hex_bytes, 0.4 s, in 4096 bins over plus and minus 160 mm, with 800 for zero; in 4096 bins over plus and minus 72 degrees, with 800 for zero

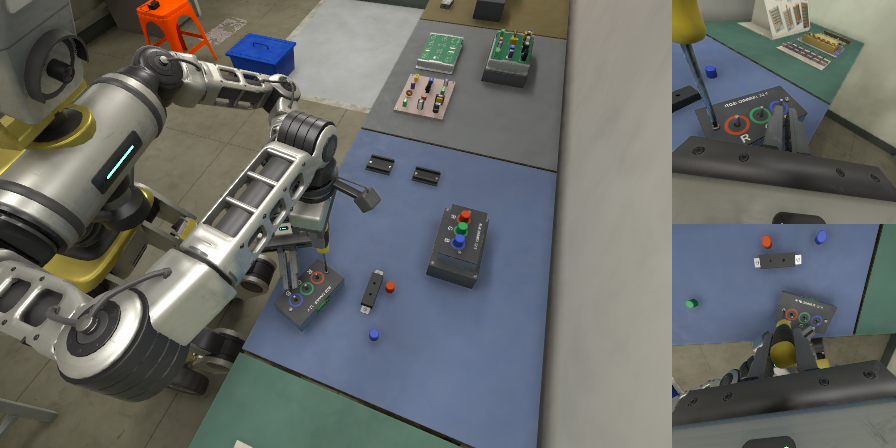R -49 510 345, 0 100 0, -21 0 -98, 24. L -117 637 315, 12 33 -94, -99 0 -12, 6. Base. Camera 1382, -4 81 58, 100 4 0

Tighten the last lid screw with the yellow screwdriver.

7FC7FD8018028009B5FFF800800800800800800ED6800800800
